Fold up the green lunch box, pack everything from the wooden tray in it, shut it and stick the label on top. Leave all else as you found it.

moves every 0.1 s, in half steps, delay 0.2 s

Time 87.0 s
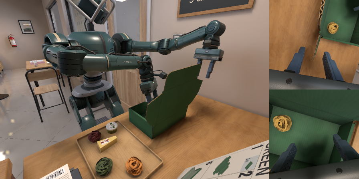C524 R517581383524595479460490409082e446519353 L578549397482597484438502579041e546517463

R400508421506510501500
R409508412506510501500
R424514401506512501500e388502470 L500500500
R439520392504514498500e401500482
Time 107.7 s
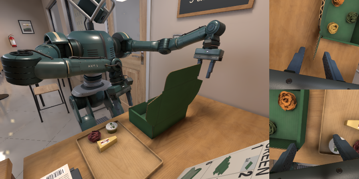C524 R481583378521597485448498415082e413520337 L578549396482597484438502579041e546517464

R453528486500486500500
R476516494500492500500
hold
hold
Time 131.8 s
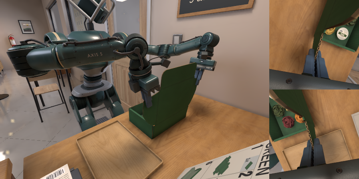C524 R508560351520597516547505412002e423514340 L573560402480597485425495566002e548526470

R489502539493570491500 L464506521486430495500e502538574
R493504540495570492500 L465506515486430497500e499528562
R495506540497572490500 L463508513484430497500e496524552
R499508540497570488500 L463508509482432496500
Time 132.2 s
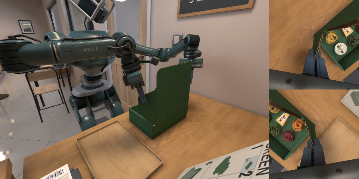C524 R504561360531595491491494401002e417510338 L566561407500595470401505514002e550536491

R503508536499570488500 L463510507482432498500
R505510537499570484500 L466512503478432500500
R505514537498568482500 L464514501474434498500
R505516535496564478500 L466516501470436497500
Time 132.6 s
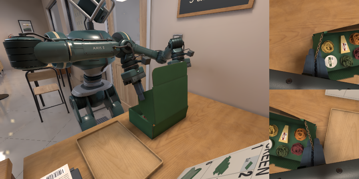C524 R504562367532591473447494415002e422509340 L559562409517592464405506469002e549540497

R505520535492558473500e558514529 L468520503466442495500
R493530534480536470500e546516524 L473530512459466485500
R481540533468512469500e542526524 L478542524456488472500
R475548530460498471500 L481548531457502464500
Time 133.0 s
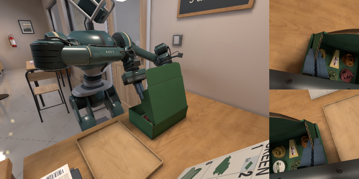C524 R504567374536578448415504447002e436513347 L551567410540579454429495430002e545549504

R478550524458494474500 L484552529461506463500
R483546517462494479500e543534534 L488548523469508465500
R487536511473494486500 L491538515478506474500
R494520505487496493500 L495522508489504485500
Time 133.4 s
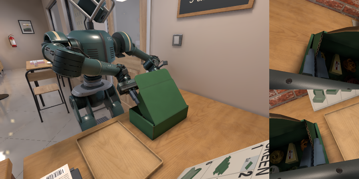C524 R500575379551552431418505443002e443519351 L548575415554552434426494433002e538553521

R498508502496498500500
L500504500
R502502500502500502500
hold
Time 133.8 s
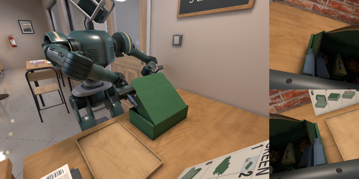C524 R499578380555542427419504441002e448522356 L547578417557542429424496436002e533555528

L500500500500500500500
hold
hold
hold
L500500500
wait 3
L500500500500500500518
hold
hold
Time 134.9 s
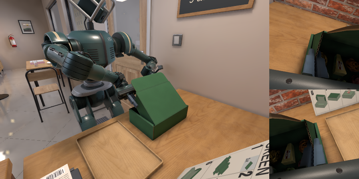C524 R499578380555542428419504441002e448523356 L547578417557542429424496435003e533555528

hold
hold
L498496506502506500500
L489486515502518500500
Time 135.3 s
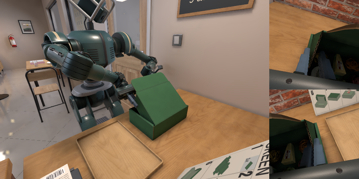C524 R499578380555542428419504441002e448522356 L547578417557541429424496436020e533555528

L489474533500528500500
L499464554502534502500
L531468565509526507500
L571482568517510511480
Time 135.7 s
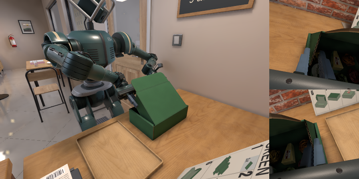C524 R499578380555542428419504441002e448522356 L545575421549542423417496445020e534546535

R500502500 L582490549521498512500
L561492515523494512500
L539496489525494514500
L530498482527496516500
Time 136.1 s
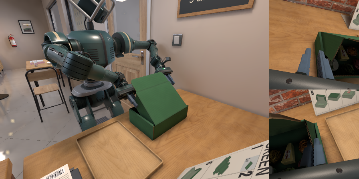C524 R499578380555542428419504441002e448522356 L556570433537553424412495453011e533520547

L532498481531496519500
L537496471538492523500
L540494457548492526500
L541490447554492531500
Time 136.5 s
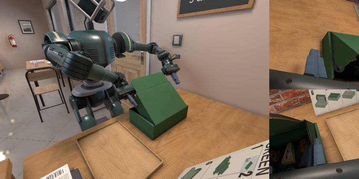C524 R499578380555542428419504441002e448522356 L564569431533571437414495449000e537528539

L537488445557490533500
L502490434552490528500
L459496420541492519500
L429506418527494510500
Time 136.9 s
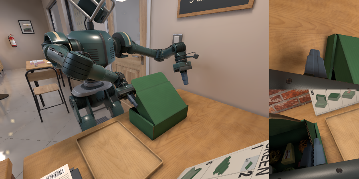C524 R499578381555542428419504441002e448522356 L572567421516594469418496443000e548538507

L414512421516496505500e486494402
L414516428510498505500e486488427
L421518439506498502500e485490437
L445526463504498502500e485510463
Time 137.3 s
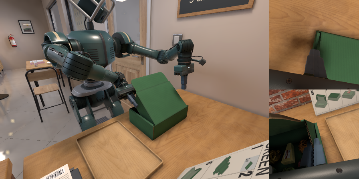C524 R499578381555542428419504441002e448522356 L559568404506599491421500439000e548537479

R500502500502500500518 L473534490e493516491
L492528503e497516508
Le499508508
hold
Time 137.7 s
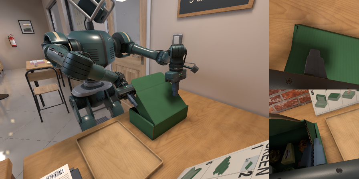C524 R499578381555542428419504441003e448522356 L547573395504600495421500438000e545537470

hold
R493490507500492500500 L500502502
R482478519498480500520
R464468519502470496500
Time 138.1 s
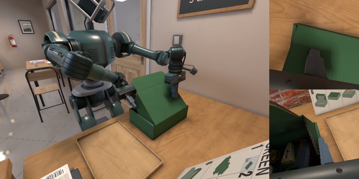C524 R499578381555543428420504441020e447522355 L547575396504600495421500438000e545538471

R447464512510462495500e438446453 Le500502502
R449476490531466495500e389440430
R463492467549476496500e342444422
R485498459560484497500e315466434
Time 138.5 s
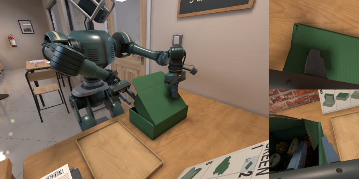C524 R492573384569543442433507426039e441515349 L547575396504600494421500438000e545538471

R505496464567484496500e313490458
R514494471567482494500
R516492471567482496500
R512488481569482496500
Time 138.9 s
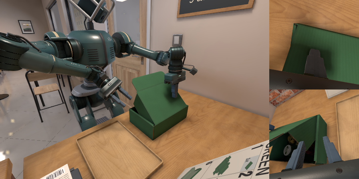C524 R488571376577560479446545429040e397508335 L547575396504600495421500438000e545538471

R507484493569484496500
R499478506567484494500
R495474516567482494500
R490472519567482494500e519450508
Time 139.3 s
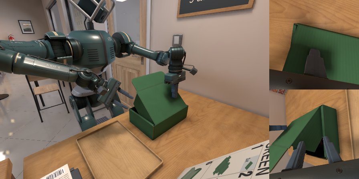C524 R490569373579559519455576453040e384502337 L547575396504600495421500438000e545538471

R486470519567482496500e512490501
R482474523569482496500e504522494
R482472523569482496500e501546490
R482472521567482496500e495564490
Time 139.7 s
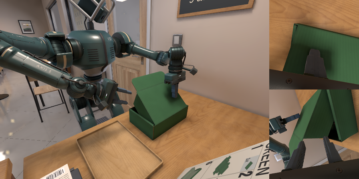C524 R488564377577541549461591485040e386496338 L547575396504600495421500438000e545538471

R482470519567482496500e505560490
R488470519565482495500e521552494
R498472524561484495500e535546493
R514482527540490497500
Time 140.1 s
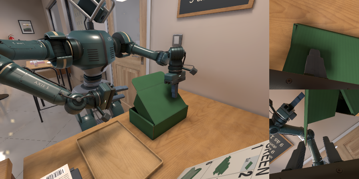C524 R484558381570508571462589527040e387507336 L547575396504600495421500438000e545538471

R526488528518496498500
R522500520
R511500507
hold
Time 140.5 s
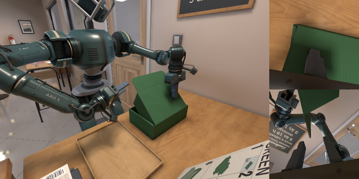C524 R486554387564484575461578549040e394514335 L547575396504600494421500438000e545537471

hold
R508492501504498502486
R516486501508498505500
R523488508508498505500
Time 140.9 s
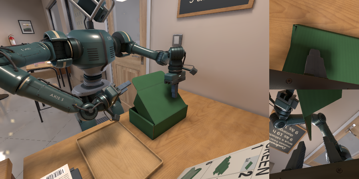C524 R488554387564484575461578550040e395515335 L547575396504600495421500438000e545537471

R525492514504500504500
R525496516502500502500
R521498516
R511502509
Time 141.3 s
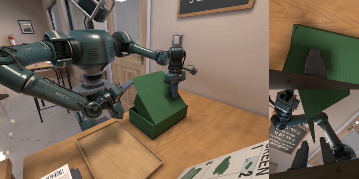C524 R492552389564483575458574552026e399514335 L547575396504600495421500438000e545537471

hold
R500500500
R500500500500500500474
hold
hold
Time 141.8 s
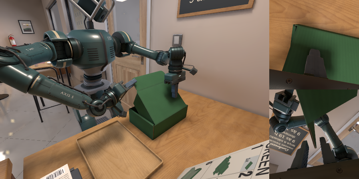C524 R495552391564483575458574553026e402515335 L547575396504600495421500438000e545537471

hold
hold
hold
hold
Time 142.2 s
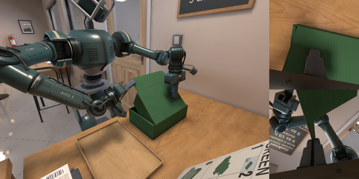C524 R495552391564483575458574553003e402515335 L547575396504600495421500438000e545537471

hold
R498504504489500491500 L500498502
R495510508476500480500 L500496504500498500500
R493516509464502471500 L500498504
R493522511457502466500
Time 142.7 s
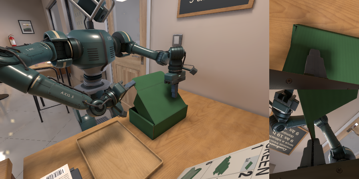C524 R494553392562485577463580546002e401515335 L547574396504600495422500438000e545537471

R493526509455500466500
R495526508453500464500
R496526506453502464500
R498526504453502464500e492500499 L500500502
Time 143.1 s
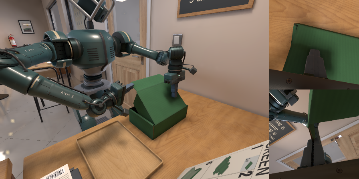C524 R493557394560493580482596522002e401517335 L547574397504600495422500438000e545537472

R498528502453502464500e494498499 L500502502
R498532502453500464500e492504499 L498504504
R498534502453500464500 L498504504
R500532500453500464500 L498504504
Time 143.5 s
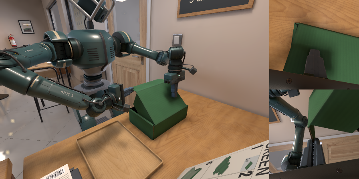C524 R492563395560504580508599489002e400517335 L547575397504600495422500438000e545538472

R502530496453502464500 L498504504
R502530496453502464500 L498506504
R504530494453502462500 L498506504
R505528492453500462500 L498506504
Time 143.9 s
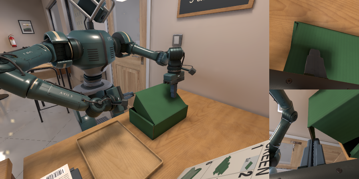C524 R492570394562516577536581454002e397521335 L546576398504600494422500437000e546539473

R507526491453500464500 L498506504
R507524491455502464500 L496506504
R505528492457502464500 L496510504
R502532494459500466500 L496512506
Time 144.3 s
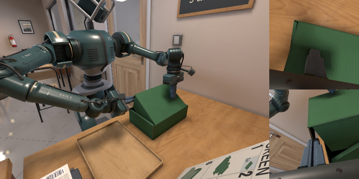C524 R494575393567522571552554434002e395524336 L546577398504600495422500437000e546539474

R498536500468500473500 L493516507
R496538504479502482514 L493518507
R494524505496502496505 L496512506
R493506507511500509515 L498506502
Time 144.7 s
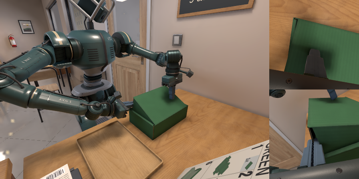C524 R494583392572526565561523424002e392531337 L545579400504600495422500437000e546541475

R493498509515500511500 L498506502
R493496511511500509500
R493498507
hold
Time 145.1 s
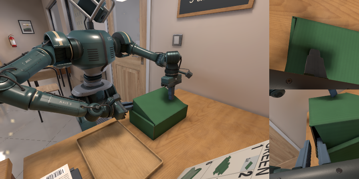C524 R492584394571525566559530425018e391533337 L544580400505600494422500437000e545541476

hold
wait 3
R489500493
R477498482
R466494475
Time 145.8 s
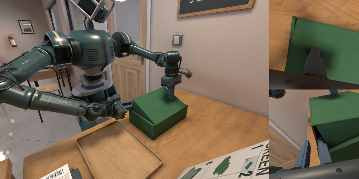C524 R492584395571525566559532426018e390532337 L544580400504600495422500438000e545541476

R460488473 L502508500
R450472470 L500516504
R444456469 L498526506
R452458476 L498534506
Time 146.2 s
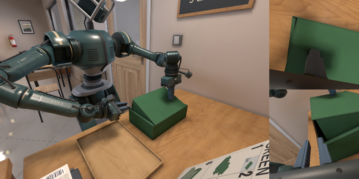C524 R485583390571525566559532426018e384529337 L544580400504600495422500438000e545541476

R467470483 L498534506
R485484491 L500534502
R494494498 L502532502
L502520500
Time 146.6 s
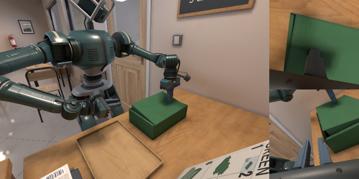C524 R475575385571525566558532425018e372522339 L543585401504600495422500438000e545544477

hold
hold
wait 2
R502502498
hold
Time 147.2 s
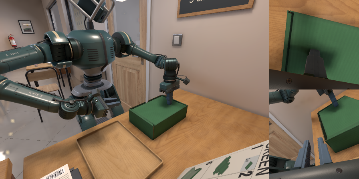C524 R475574384570525566559532426018e371522339 L543588401504600495422500438000e544545478

hold
hold
R495496486510512499512 L502492500
R487492469522524496500 L502478500
R476488452533538495500 L502466498
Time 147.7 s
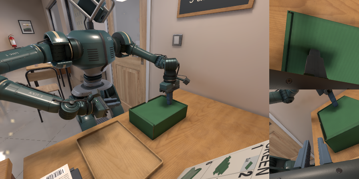C524 R475574384571525566559532426018e372522339 L543588401504600495422500438000e544545478

R469484439539550495500 L500464498
R466484431543554494500 L500478500
R464484429545554494500 L500492500
R462486427545556494500
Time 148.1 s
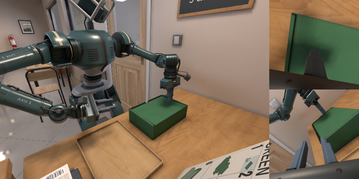C524 R470571375586510549539548421030e360525344 L543583401504600495422500437000e545543477

R460486426545556492500
R458490424545556492500
R454496424545556494500
R448504421545554494500
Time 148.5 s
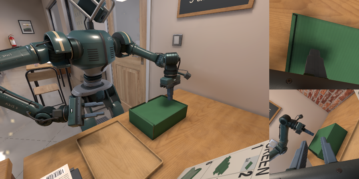C524 R462568360599496512512571431030e349523351 L543582401504600495422500437000e545543477

R443512419545554494500
R435522416545556494500
R429530416545556494500
R423536415545554492500
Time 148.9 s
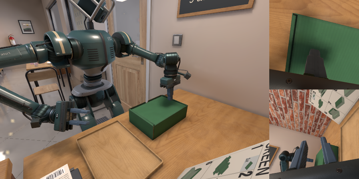C524 R450569341594496465490592462030e344519355 L543582401504600495422500437000e545543477

R423538415545554492500
R433542418541550493500
R448544427535542495500
R478544446520526498500
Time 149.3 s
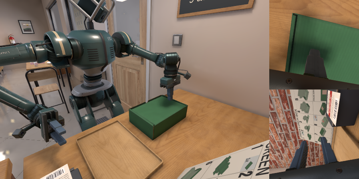C524 R436576325576507435486599494030e343518356 L543582401504600495422500437000e545543477

R503538466508510499500
R509522483
R504508494
hold
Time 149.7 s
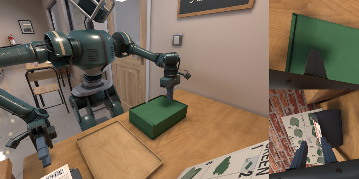C524 R431585313562517423489598513030e345520354 L543582401504600495422500437000e545543477

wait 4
R498498502
hold
hold
hold
